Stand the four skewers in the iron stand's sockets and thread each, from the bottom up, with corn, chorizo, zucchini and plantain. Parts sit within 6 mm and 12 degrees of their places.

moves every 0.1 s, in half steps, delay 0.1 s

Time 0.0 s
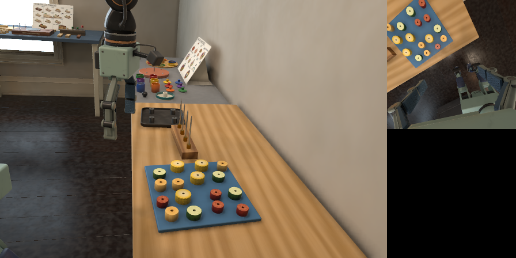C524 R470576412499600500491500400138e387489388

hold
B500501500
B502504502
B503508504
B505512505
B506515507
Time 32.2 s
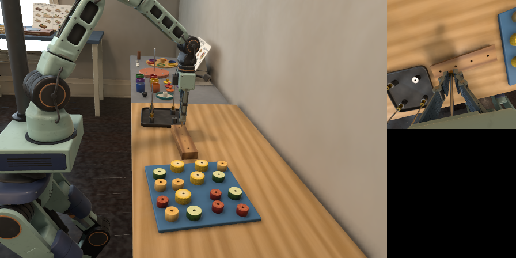C524 R503618539499600498516499401015e440502500

R474506603
R474508603
R474512599
R479516581
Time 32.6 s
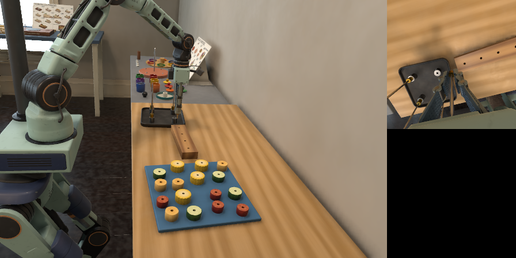C524 R498620562499600498516498401015e440507510

R485520557
R492512530
R498504508
hold
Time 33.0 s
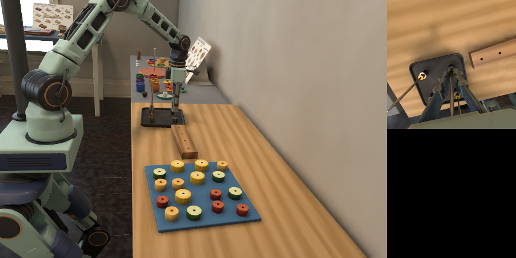C524 R495623573499600498516499401015e441512518

hold
hold
hold
R500508500
R500516500
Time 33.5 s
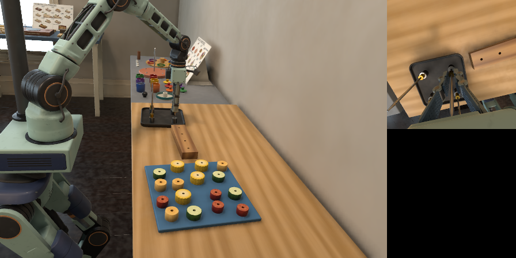C524 R495623572499600499516499401015e441512517

R500522500
R500522500
R500524500
R500522500
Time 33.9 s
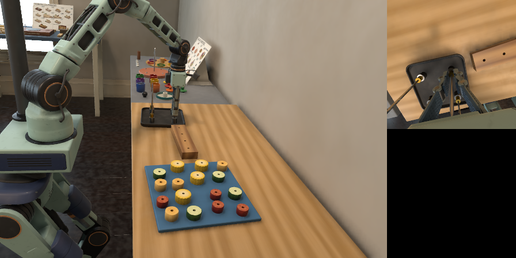C524 R495627572499600499516499401015e442513519

R500514500
hold
hold
R500502500500500500540
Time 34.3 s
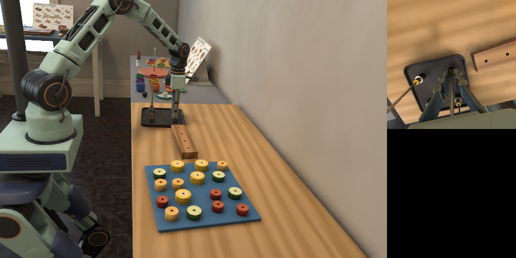C524 R495630572499600499516499401015e443514519

R500502500500500500540
R500502500500500500540
R500500500500500500535
hold
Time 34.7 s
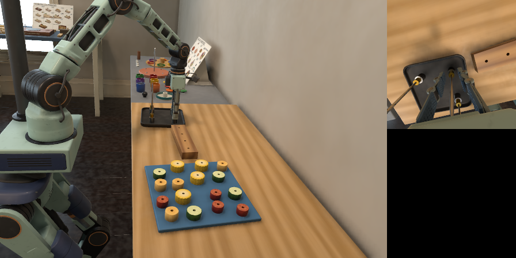C524 R495631572499600499516499401045e443514519

hold
hold
hold
R500484500
R500458500
